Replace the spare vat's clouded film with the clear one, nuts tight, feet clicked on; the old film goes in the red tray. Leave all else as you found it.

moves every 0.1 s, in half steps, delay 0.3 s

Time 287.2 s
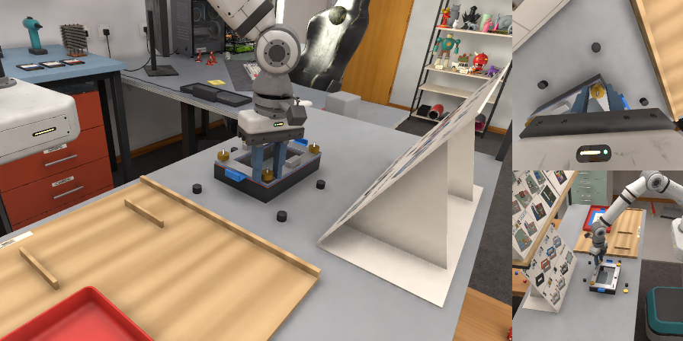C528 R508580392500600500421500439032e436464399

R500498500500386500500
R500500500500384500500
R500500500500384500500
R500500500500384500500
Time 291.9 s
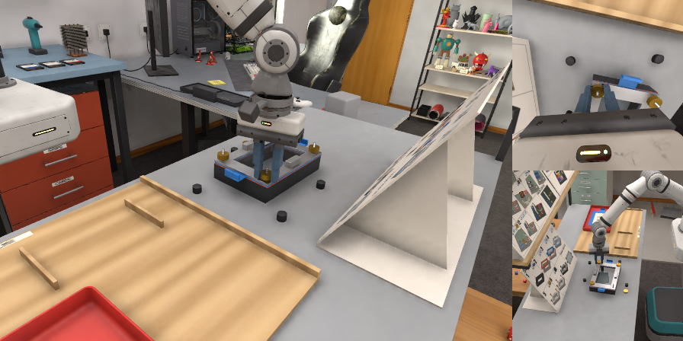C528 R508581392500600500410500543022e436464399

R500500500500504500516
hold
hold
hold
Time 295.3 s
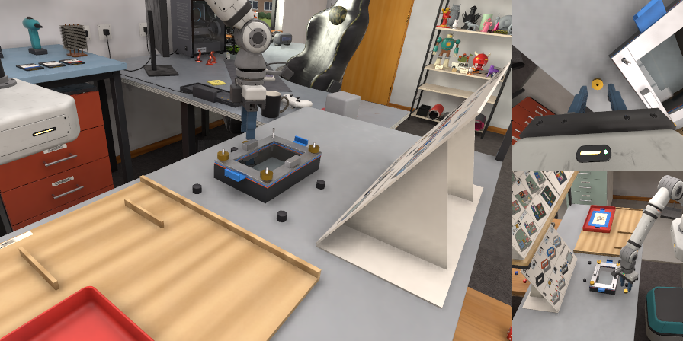C528 R498584451500600499528499404038e432463431

R498530501
R498516501
hold
hold
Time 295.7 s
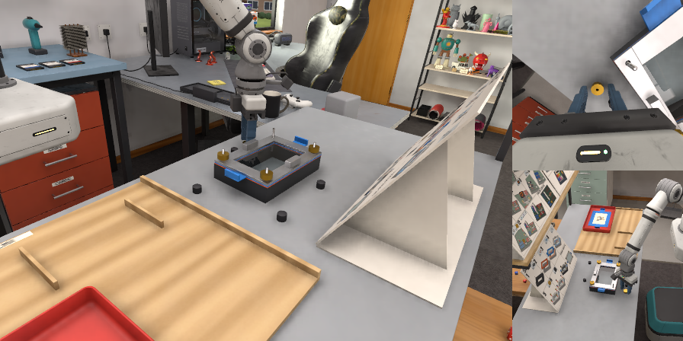C528 R498590451499600500528500404038e434466432

R500500500500500500475
hold
hold
hold
hold
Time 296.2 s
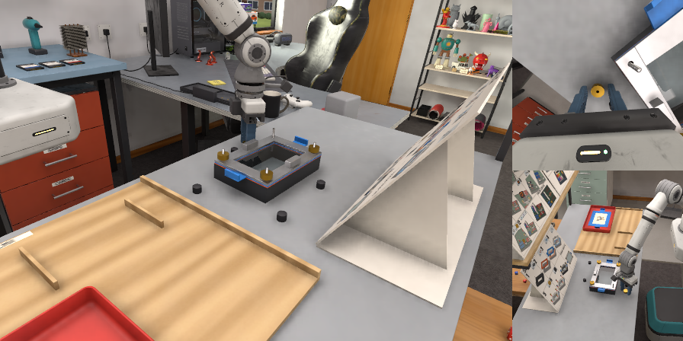C528 R498591451500600500528500404036e435467432

hold
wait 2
R500486500500474500500
R500472500500444500500
R500458500500416500500
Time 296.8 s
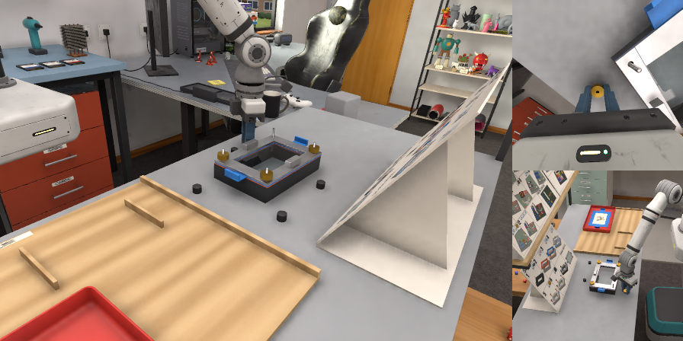C528 R498591451500600500528500404022e435467432

R500450500500398500500
R500444500500388500500
R500444500500384500500
R500446500500382500500
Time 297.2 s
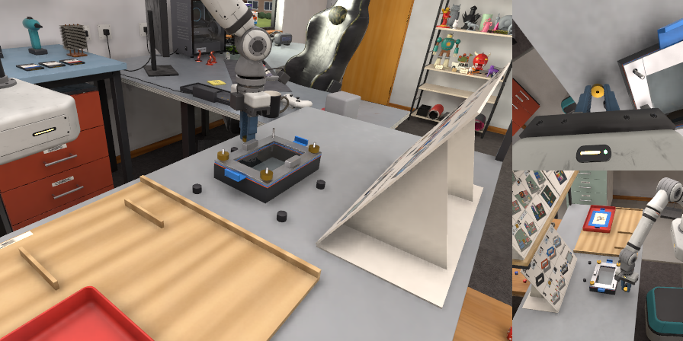C528 R498585450499600500567500426022e432463431

R505450496500382500500
R520466489500384500500
R535482484500384500500
R546496479500384500500
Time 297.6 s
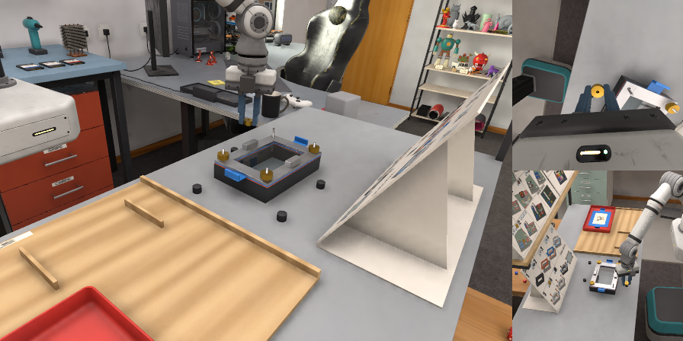C528 R498573450500600500600500502022e428457429

R549498477500384500500
R548500478500390500500
R542500480500402500500
R527506487502424499500
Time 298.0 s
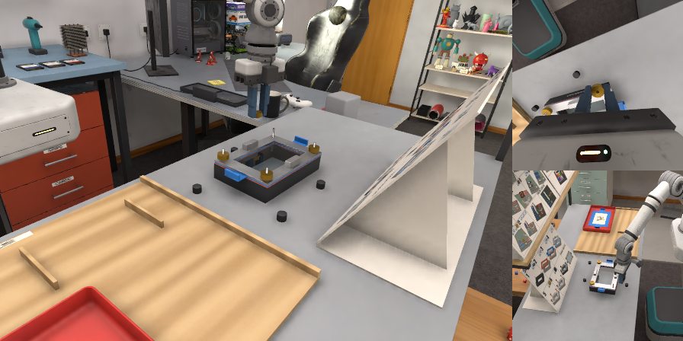C528 R507570446500600499556501583022e431461427

R513510494502448499500
R502508499499472498500
hold
hold
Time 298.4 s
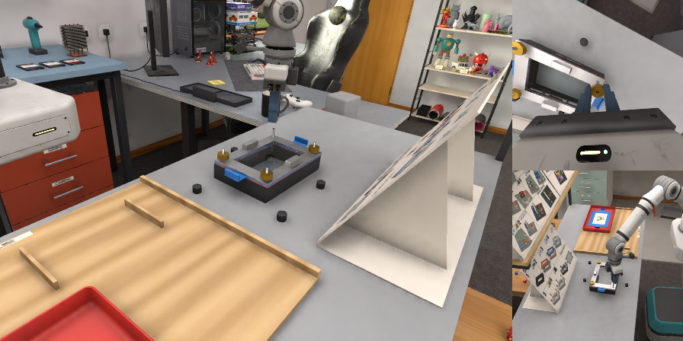C528 R513571443500600500502500600022e435465426

hold
hold
hold
hold
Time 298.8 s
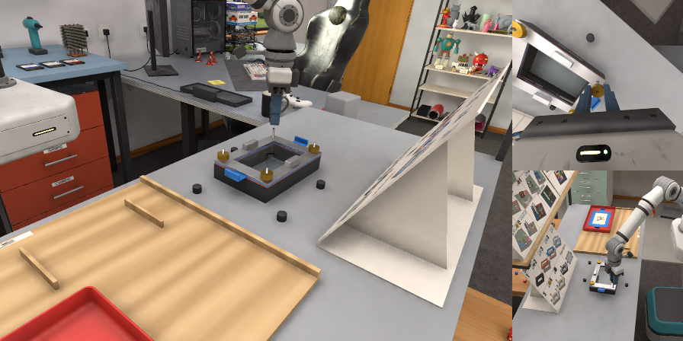C528 R513571443500600499498501600022e435465426

R500508500
R500518500503500501500
R500522500
R501518497
R499510498
hold
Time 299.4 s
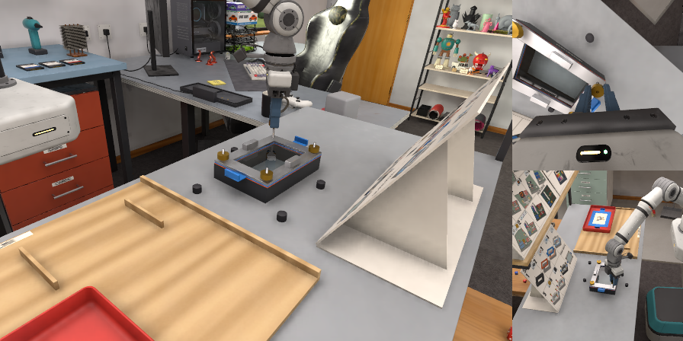C528 R514574443500600500498500600022e436467426

hold
hold
R500508500
R500518500
R500522500
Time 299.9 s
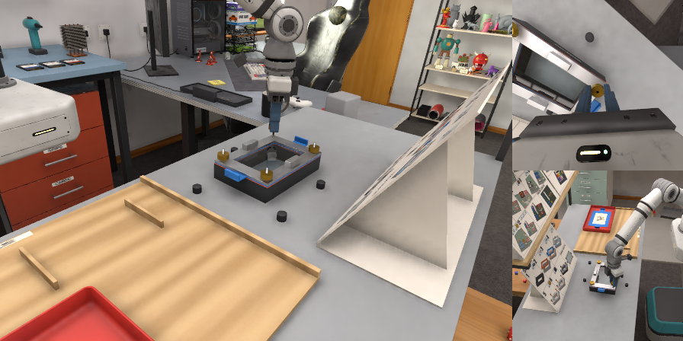C528 R513575443500600500498500600022e436467426

R500518500
hold
R500502500500508500500
R500502500500546500500
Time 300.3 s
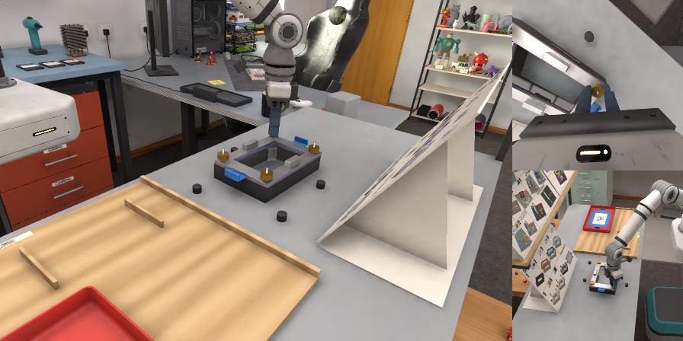C528 R514579443500600500498500600022e438469426

R500502500500588500500
R500502500500610500500
R500502500500616500500
R500502500500616500500
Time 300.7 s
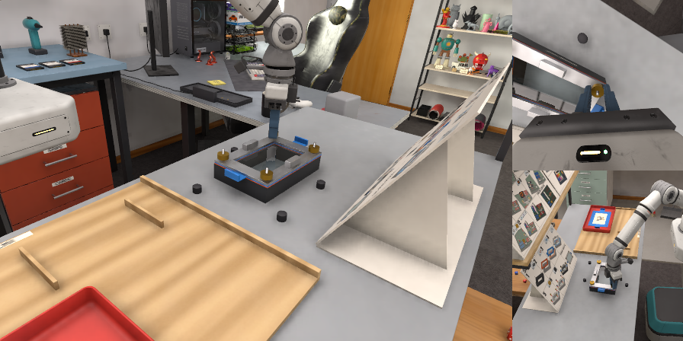C528 R514579443500600500530500596022e438469426

R500502500500614500500
R500502500500614500500
R500502500500616500500
R502502499500616500500
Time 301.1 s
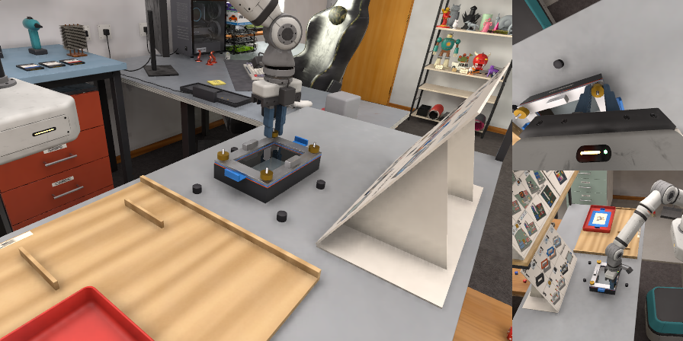C528 R514580443500600500591500542022e438469426

R502502499500616500500
R502502499500616500500
R502502499500616500500
R502502499500616500500
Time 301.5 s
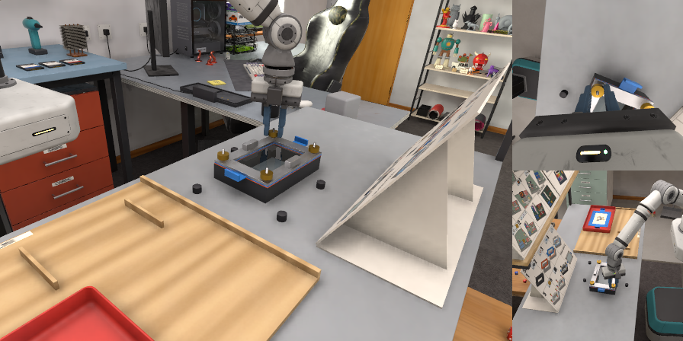C528 R514580443501600500592499461022e438469426

R502502499500616500500
R502502499500616500500
R501502497500614500500
R501502497500614500500
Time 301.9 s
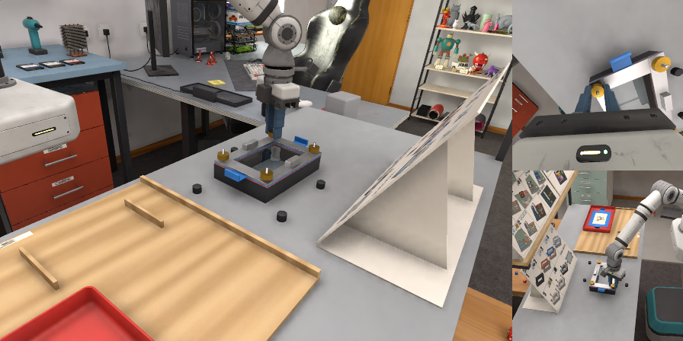C528 R514580443500600500532499405022e438470427

R501502497500616500500
R499502498500616500500
R499502498500616500500
R499502498500616500500
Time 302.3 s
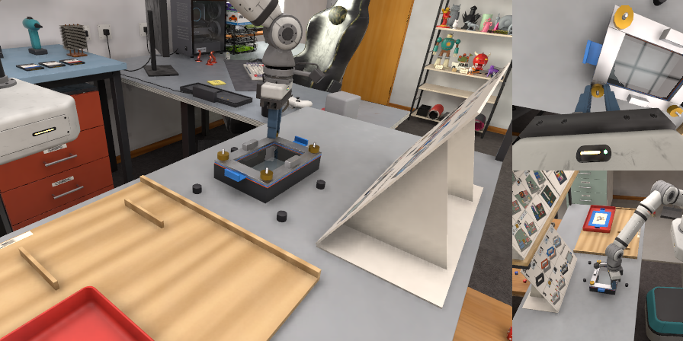C528 R514580443500600500442500419022e438470427

R499502498500616500500
R499502498500616500500
R499502498500616500500
R499502498500614500500
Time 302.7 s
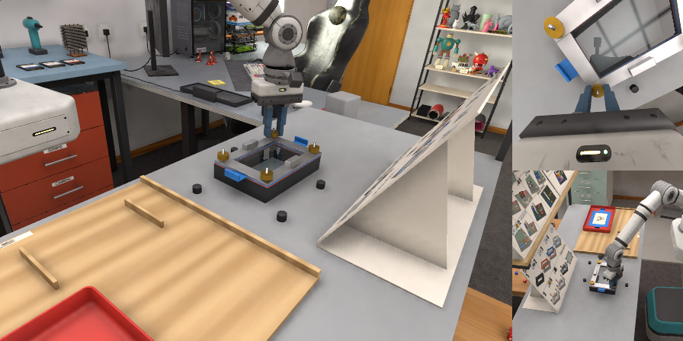C528 R514580443500600500402500479022e438470426

R499502498500614500500
R500502500500616500500
R500502500500608500500
R500502500500568500500
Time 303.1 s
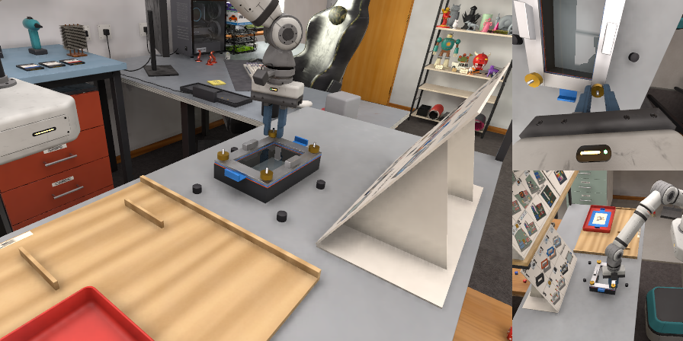C528 R514580443500600500419500558022e438470426

R500502500500526500500
hold
hold
R500502500500498500510
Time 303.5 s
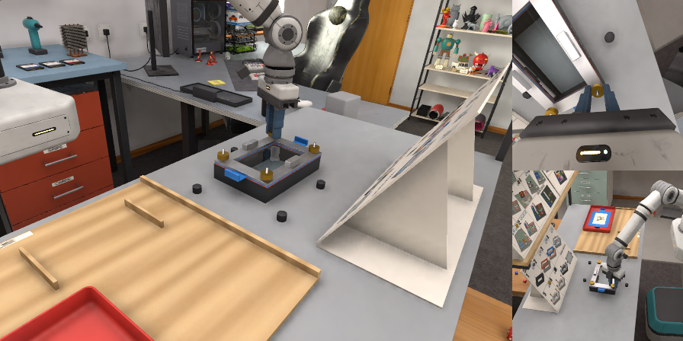C528 R514580443500600500459500591022e438470426

hold
hold
R500500500500500500500
R500498500500492500500
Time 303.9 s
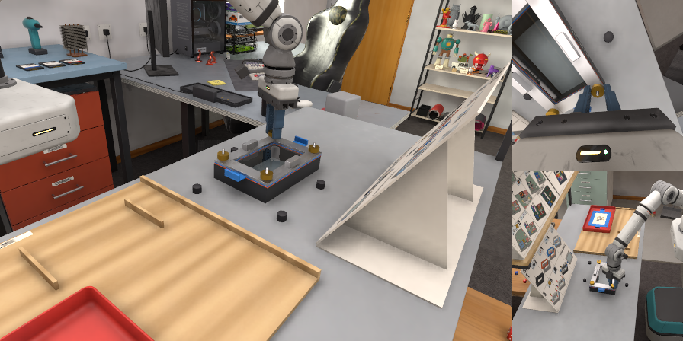C528 R514580443500600500458500591032e438470426

R500498500500452500500
R500498500500410500500
R500500500500388500500
R500500500500384500500
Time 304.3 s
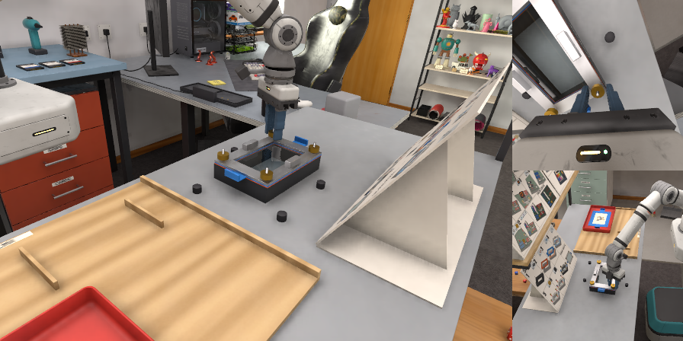C528 R514580443500600500446500584032e438470426

R500500500500382500500
R500500500500382500500
R500500500500384500500
R500500500500384500500
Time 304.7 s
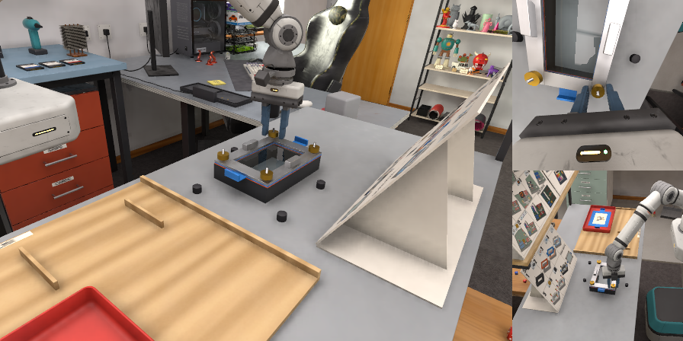C528 R514580443500600500401500517032e438470427

R498498501500382500500
R498498501500382500500
R500500500500384500500
R500500500500384500500
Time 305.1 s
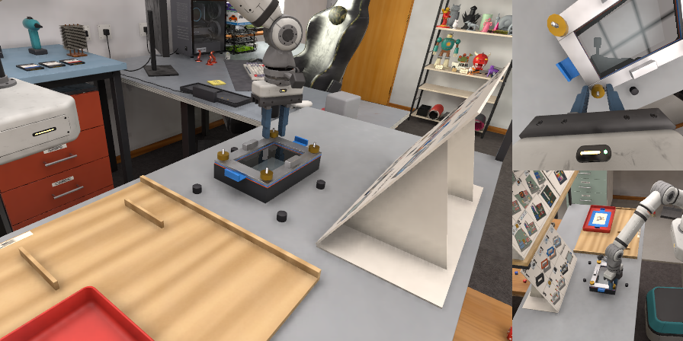C528 R514580443500600499423500436032e438470427

R500500500500384500500
R500498500500384500500
R500500500500382500500
R500500500500382500500
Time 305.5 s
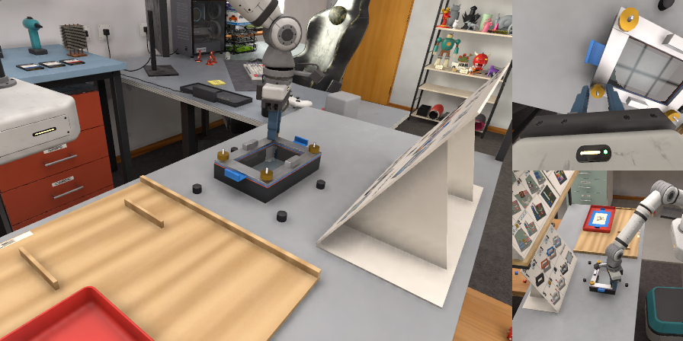C528 R514580443501600500508500400032e438469426

R499500498500384500500
R499498498500384500500
R500498500500384500500
R500500500500382500500
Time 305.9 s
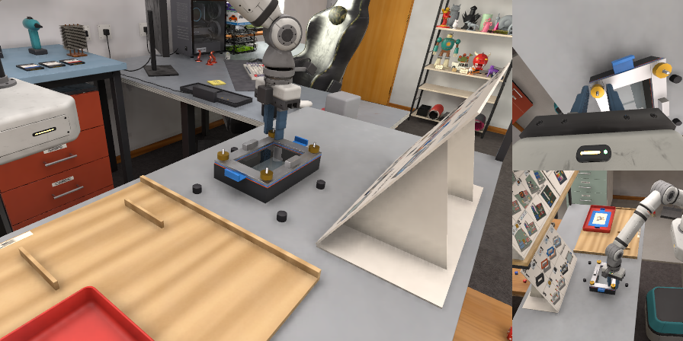C528 R514580443500600500574500433032e438470426

R500500500500382500500
R500500500499390498481
R500500500499432498500
R498500501500474500500
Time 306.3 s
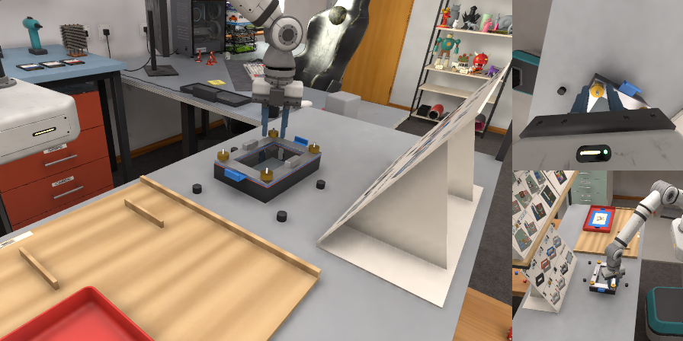C528 R514580443500600501599500512032e438470426

hold
hold
hold
R500500500500508500500
